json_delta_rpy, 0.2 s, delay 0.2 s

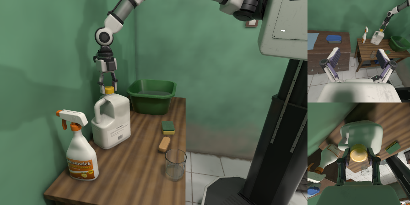R 597 -514 267, -1 -1 -100, -99 -17 1, 47. L 543 280 525, 51 -81 -27, -82 -56 14, 96. Camera 849 184 517, -53 -75 -40, -82 57 2

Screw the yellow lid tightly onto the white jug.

{"right": {"position": {"x": 0.0, "y": 0.2, "z": -1.4}, "rotation": {"roll": 0.1, "pitch": 0.0, "yaw": -24.0}, "grip": 0.38}, "left": {"position": {"x": 0.0, "y": 0.1, "z": 0.0}}}
